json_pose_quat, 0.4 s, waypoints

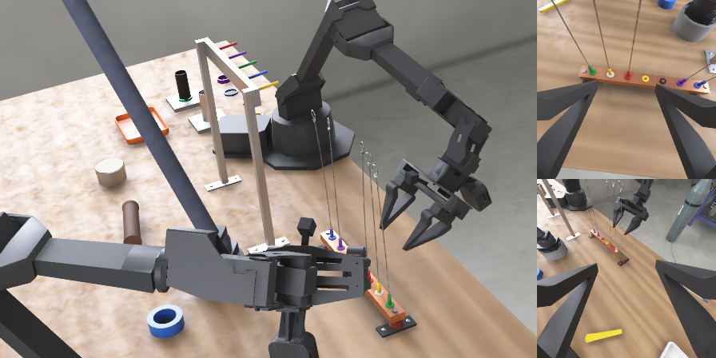R 272 -300 271, 18 83 -53, 98 -14 12, 66. L 312 7 103, -57 -44 -69, -62 78 1, 66. Camera 474 -1155 927, -26 82 -51, 97 22 -13
{"right": {"position": [0.272, -0.300, 0.271], "rotation": [0.277, -0.640, -0.594, -0.400], "gripper": 0.066}, "left": {"position": [0.312, 0.007, 0.103], "rotation": [0.372, 0.306, -0.868, 0.125], "gripper": 0.066}}

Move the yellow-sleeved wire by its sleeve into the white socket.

{"done": true}
